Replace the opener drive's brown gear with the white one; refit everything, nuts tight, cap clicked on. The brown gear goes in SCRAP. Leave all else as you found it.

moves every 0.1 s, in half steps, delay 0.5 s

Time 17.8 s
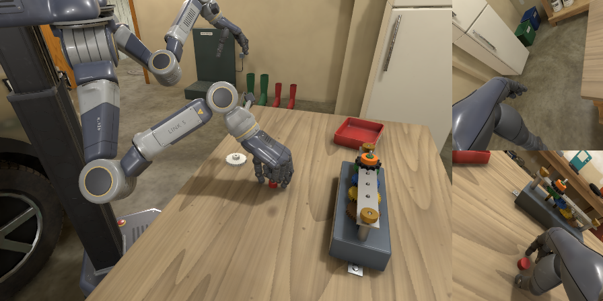C532 R523604377502600499591498459024t515519625i515573626m506544571r490541562l479539557e431588364 L503561526500600500405500468096t515512623i521394624m504394625r487393622l472396602e447558472

R499464502
R499476502r500500501
Rr500500501
hold
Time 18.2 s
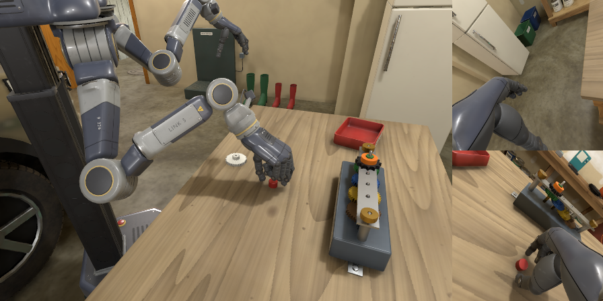C532 R523601377502600499591498459023t515520625i515573625m506543574r490541564l478539558e432587363 L503561526500600500405500468096t515512623i521394624m504394625r487393622l472396602e447558472

hold
hold
hold
R497498500
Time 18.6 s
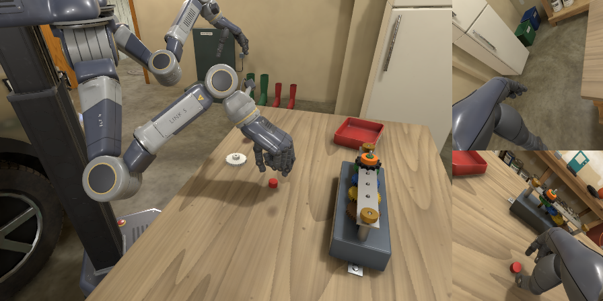C532 R523595377502600499591498459023t515520625i515573625m506543574r490540566l479539559e436585361 L503561526500600500405500468096t515512623i521394624m504394625r487393622l472396602e447558472

hold
R497498500
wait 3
Rt500497501i500505501
Rt500487502i500515502
Rt500476500i500526500
Rt500472498i500526497
Rt500479497
Ri501508498
hold
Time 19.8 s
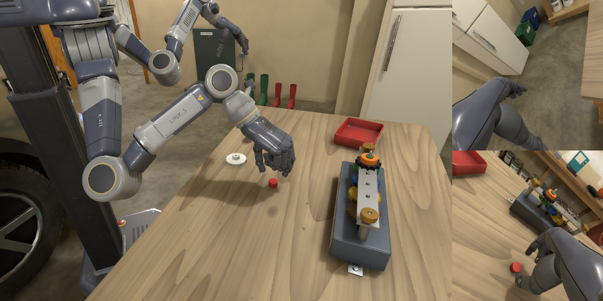C532 R523595377502600499591498459026t515519625i515576626m506543574r490540566l479539559e436585361 L503561526500600500405500468096t515512623i521394624m504394625r487393622l472396602e447558472

Ri500503499
R497496500
R497484500
R500468500
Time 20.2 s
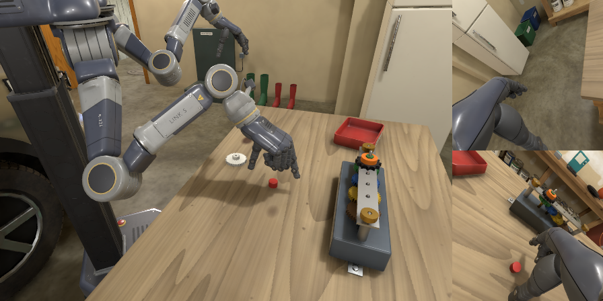C532 R523595377502600499591498459068t515489624i515602625m506543574r490540566l479539559e436585361 L503561526500600500405500468096t515512623i521394624m504394625r487393622l472396602e447558472

R504442498e536462473
R511422496t500509501i500496501e552446468
R530414489t500516501i500489501e565436471
R551422484502500501500t500515499i500488501e571434479
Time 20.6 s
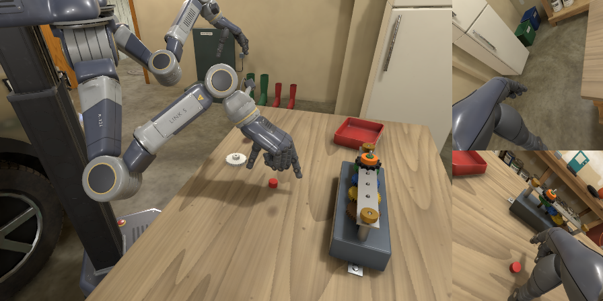C532 R523595376502600499591498459072t515488623i515606624m506543574r490540566l479539559e436585360 L503561526500600500405500468096t515512623i521394624m504394625r487393622l472396602e447558472

R571440477t500512494i500486495e569436488
R583458474t500512486i500487488
R589468471500500500500t501511485i501487483
R591474468t501510488i501490487
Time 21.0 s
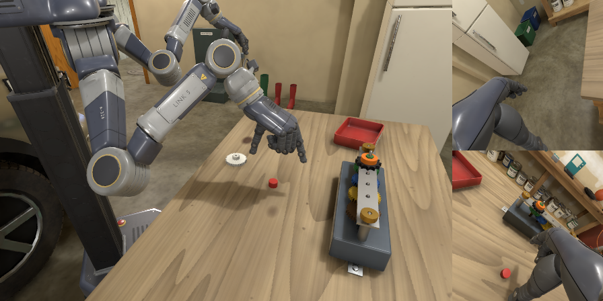C532 R525582375502600499591498459066t515492624i515603625m506543574r490540566l479539559e442578356 L503561526500600500405500468096t515512623i521394624m504394625r487393622l472396602e447558472

R591476468t500502496i500501500
R590482470500500500500t500507497i500497498m500500498r500500499l500500499
R577506472t500503499i500497498m499500500r500499500l500500501e543462521
R559532477i501497496m500500501r500499500
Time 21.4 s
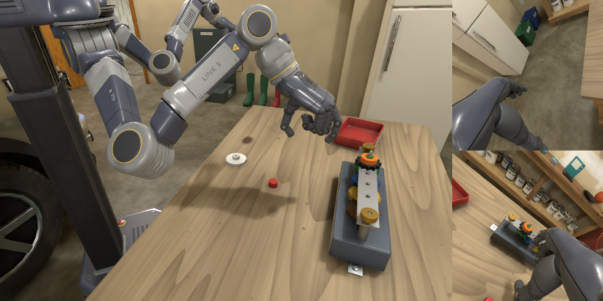C532 R542570370500600500591500459037t515511615i515583617m506543574r490540566l479539559e457564353 L503561526500600500405500468096t515512623i521394624m504394625r487393622l472396602e447558472

R530544487i500498499m500500501r500500501l500500501
R508548497i500498500r500501500l500500499
R497548497l500500499
R496542499t500501500i500498500m500500499
